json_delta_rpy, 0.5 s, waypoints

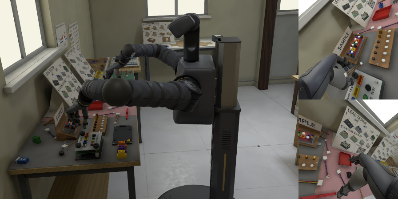R 489 -226 172, 0 0 -100, 97 -26 0, 96, tips 15 -12 123, 21 106 124, 4 106 125, -13 107 122, -28 104 102. L 543 165 100, 1 0 -100, -90 44 0, 28, tips 15 -25 125, 24 -68 125, 6 -69 125, -10 -40 66, -22 -39 60. Base. Camera 35 1300 659, 15 -92 -35, -99 -15 -4

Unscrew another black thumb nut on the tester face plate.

{"right": {"position": {"x": 0.0, "y": -0.2, "z": -0.2}}, "left": {"position": {"x": -0.1, "y": 0.1, "z": -19.9}, "rotation": {"roll": -0.3, "pitch": 0.2, "yaw": -0.1}, "thumb": {"thumb_x": -0.1, "thumb_y": -0.1, "thumb_z": 0.0}, "index": {"index_x": 0.1, "index_y": -0.2, "index_z": 0.1}, "middle": {"middle_x": 0.0, "middle_y": -0.1, "middle_z": 0.0}, "ring": {"ring_x": 0.0, "ring_y": -0.1, "ring_z": 0.1}, "little": {"little_x": 0.2, "little_y": 0.1, "little_z": 0.1}}}
